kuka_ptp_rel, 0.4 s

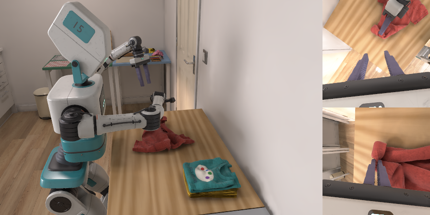R joints 86 -7 -95 73 -85 48 77, 425 266 57, 0 61 -79, 0 -79 -61, 7. L joints 119 83 -85 111 -70 105 -11, 373 377 248, 19 -19 -97, -71 -70 0, 51. Torso joints 268. Base. Camera 290 -1136 795, 11 90 -43, 99 -13 -2

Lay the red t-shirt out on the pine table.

R: PTP_REL {A1 -0.08, A2 -1.07, A3 0.08, A4 -1.31, A5 0.13, A6 0.19, A7 -0.33}
R: GRIP(25.4)
L: PTP_REL {A1 0.00, A2 0.16, A3 0.04, A4 0.01, A5 0.00, A6 0.08, A7 -0.13}
